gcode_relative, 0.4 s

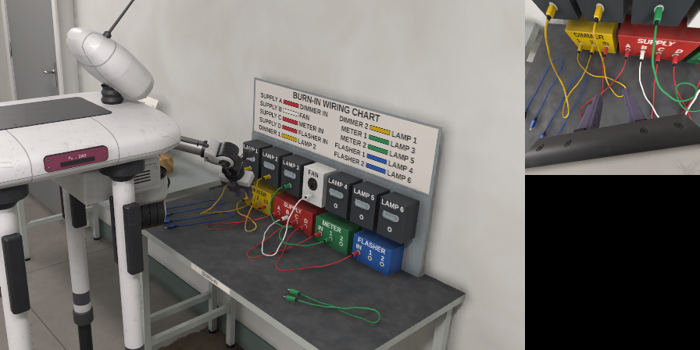R 717 157 150, 53 25 -81, 41 -91 -1, 37. Camera -460 -1277 922, 62 70 -35, 76 -65 4

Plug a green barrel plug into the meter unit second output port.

G91 G1 X-24.1 Y-85.5 Z-16.7 A0.1 B-0.3 C11.4 S36.7
